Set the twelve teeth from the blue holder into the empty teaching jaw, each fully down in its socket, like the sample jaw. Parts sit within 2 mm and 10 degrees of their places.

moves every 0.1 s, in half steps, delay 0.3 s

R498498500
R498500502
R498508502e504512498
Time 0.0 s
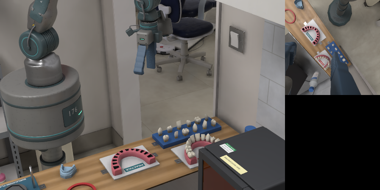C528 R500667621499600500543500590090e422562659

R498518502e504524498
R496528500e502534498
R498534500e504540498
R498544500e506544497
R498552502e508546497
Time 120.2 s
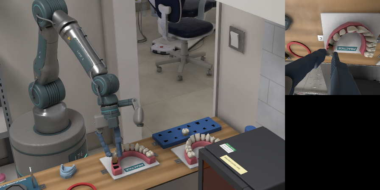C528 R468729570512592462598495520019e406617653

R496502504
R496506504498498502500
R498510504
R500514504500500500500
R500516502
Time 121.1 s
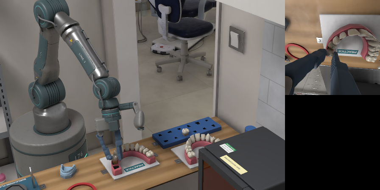C528 R468733571511592462598497520019e408617652

R500504502
R500502504
hold
hold
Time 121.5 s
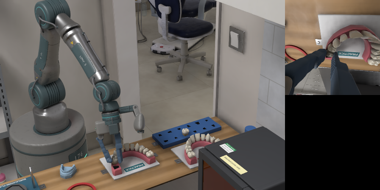C528 R468736571511592462598497520019e409618651

R500498504500500500512
hold
hold
R498498502
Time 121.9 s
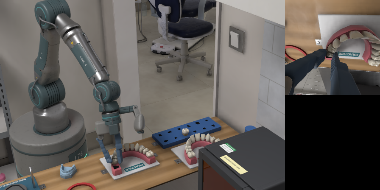C528 R468736571511592462598497521019e409618650

R498496502
R500488502
R500476502
R500456502
R500442504
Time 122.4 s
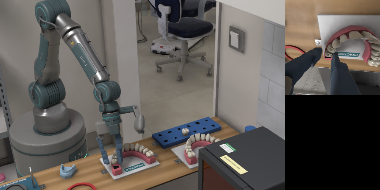C528 R468736571511592462598497521032e409618650

R505450510502498498500
R516468514504496496500
R539486530505494491500
R566494551509490487500
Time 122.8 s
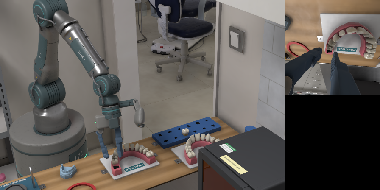C528 R468728571511592462598497520032e406617654

R590498571510484485500
R606498583510482483500
R614498588510482485500
R616500590509482487500
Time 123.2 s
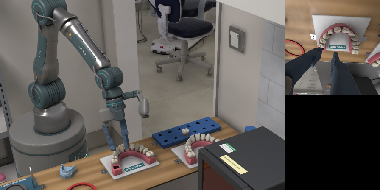C528 R477724577518593467596490525032e406616656

R614504590505482493500
R613506590502484498500
R613508590502486504500
R606510585503486506500
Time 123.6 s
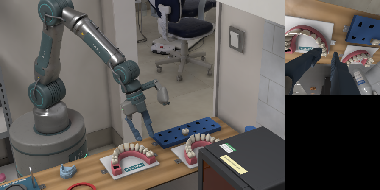C528 R501725595531592476591479536032e412617658

R588508571501488506500
R566506555501490506500
R540502534
R520500516
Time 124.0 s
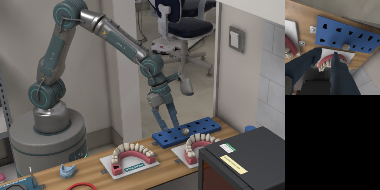C528 R525727614531593481587481545032e427622659

hold
R500496502500498500500
hold
R498498500
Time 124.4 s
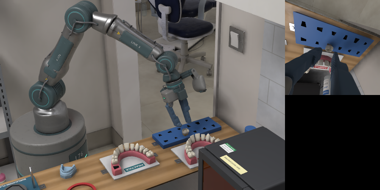C528 R535728622528594482586484549032e434626661

hold
hold
hold
hold
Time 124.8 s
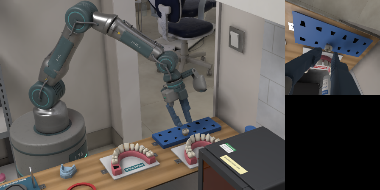C528 R535728622528594482585484550032e435626661

hold
R498498498
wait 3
R500504498
R502512498
R504520496
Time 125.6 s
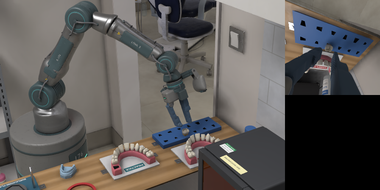C528 R535728622528594482585484549032e435626660

R506526495
R504528496
R500522498
R496516500
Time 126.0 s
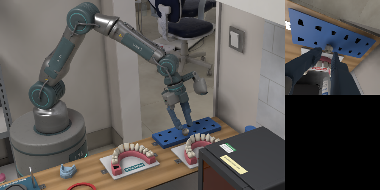C528 R536732621528594482585484549032e436627660

R496512500
R498506498
R498502498
hold
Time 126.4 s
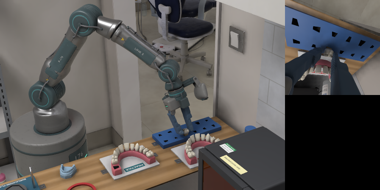C528 R536737621528594482585484549032e439629659

R496498500500500500469
hold
hold
hold
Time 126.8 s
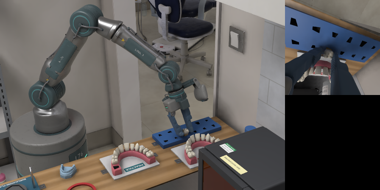C528 R536738621528594482585484549032e439629658

hold
hold
hold
hold
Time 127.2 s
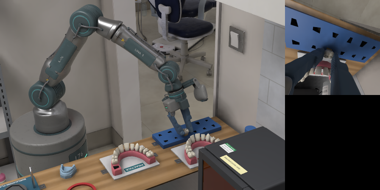C528 R536738621528594482585484549025e439629658

R498488500
R498474500
R498446500
R496424500
R492422497
R485436490502502498500
R467462473501502494500
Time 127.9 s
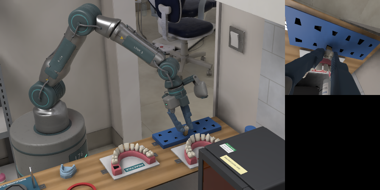C528 R536732621528594482585484550025e437628659

R445484454499502492500
R418496434499502492500
R401498420497504494500
R392496411494506497500
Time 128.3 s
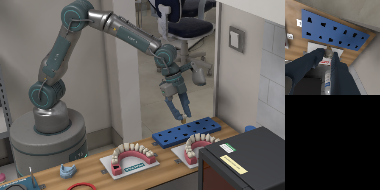C528 R533719618530594482585482549025e430623660

R387496410492506501500
R386498410492506505500
R387500410495506509500
R387504410497506510500
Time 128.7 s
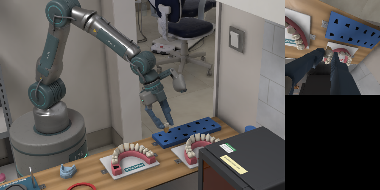C528 R513719601535592480585478547025e416618658

R390510411501506510500
R401518424505504508500
R417524437505504506500
R443528458504502504500
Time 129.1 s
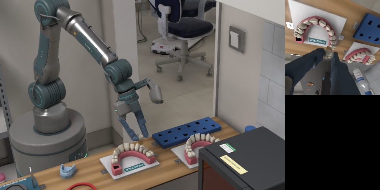C528 R489719582530592476588483544025e407616655

R469530477
R487526493
R496518500
R498510502500500500500
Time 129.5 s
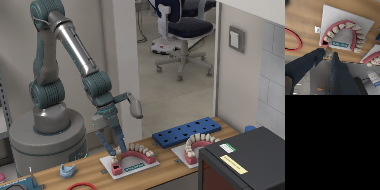C528 R471725568527594479589483542025e405617649

hold
R498500502
hold
hold
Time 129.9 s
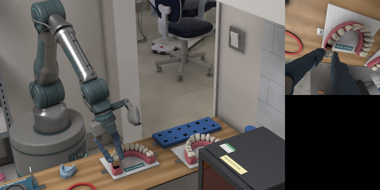C528 R470729566526594479589484542025e406618646

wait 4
R500496504
hold
R500496504
hold
hold
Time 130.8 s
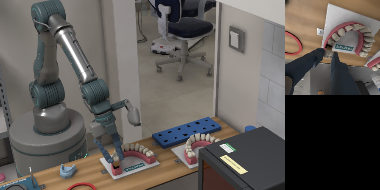C528 R470730566527594480589484542025e406619646

R498500502
R496502502
R496506502
R498508502
R500514504
R500516504
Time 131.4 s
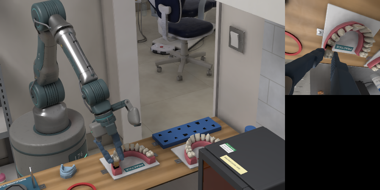C528 R470730566527594480589484542025e406619646

R500516502
R498514502
R498510502
R498506502
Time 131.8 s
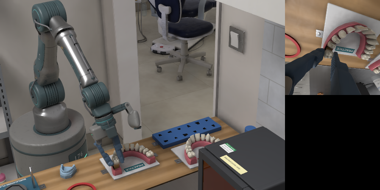C528 R470733567526594480589484542025e407619645

R498504504
R498502504
hold
hold
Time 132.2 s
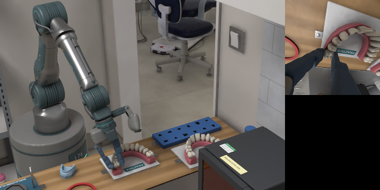C528 R470736566527594480589484542025e408620644

R498498504500500500510
R498498504500500500506
hold
hold
R500496502
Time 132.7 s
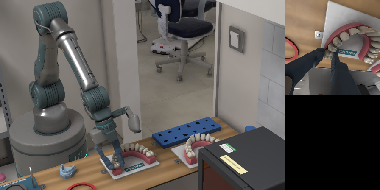C528 R470737566527594479590484542025e408620643

R500490502
R502478504
R500452504
R500426504
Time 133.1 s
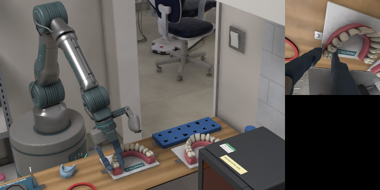C528 R470737567526594480590484542031e408620643

R496406504
R495402509498500500519
R488418515496502500500
R481442524494502503500
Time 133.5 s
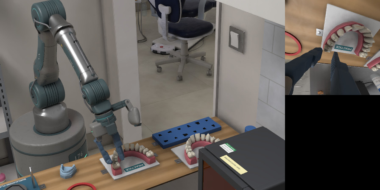C528 R470728567527594479590484542031e405618647

R472470535492500503500
R468488540492500501500
R470496538492502501500
R475496529494502503500
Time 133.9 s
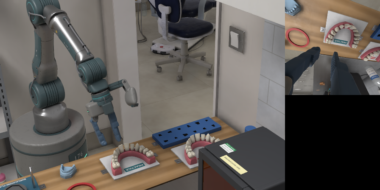C528 R468711570526594477590486541047e399615657

R486498520496500502500
R491498511
hold
hold
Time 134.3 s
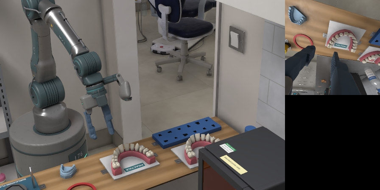C528 R462709577524593471590489541050e393612666

hold
hold
hold
hold
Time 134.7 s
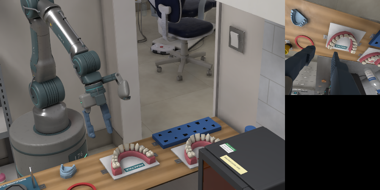C528 R461709578524592470590490542050e392612667

hold
hold
hold
hold
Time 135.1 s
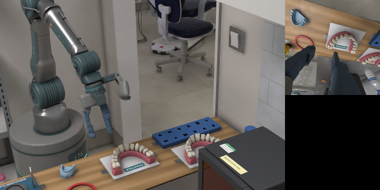C528 R461709578524593471590490542050e392612667

hold
hold
hold
hold
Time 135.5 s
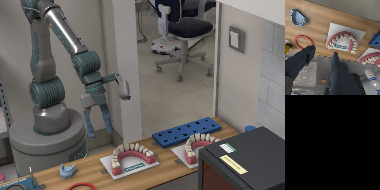C528 R461709578524593471590490542050e392612667

done
